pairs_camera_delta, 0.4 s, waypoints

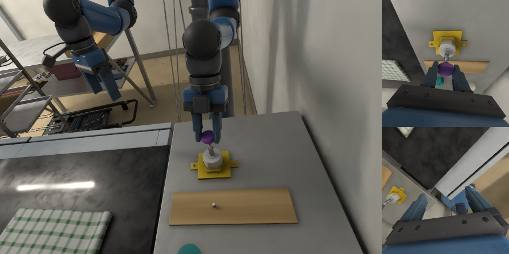R -250 -103 635, 20 76 62, -75 -29 60, 94. L 43 23 534, 9 91 41, 95 5 -32, 36. Base. Camera 510, -19 -71 -68

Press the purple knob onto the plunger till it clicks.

L: position x=+2 y=+6 z=+5 grip=-10 | base forward=+0 left=+0 turn_left=+0.0
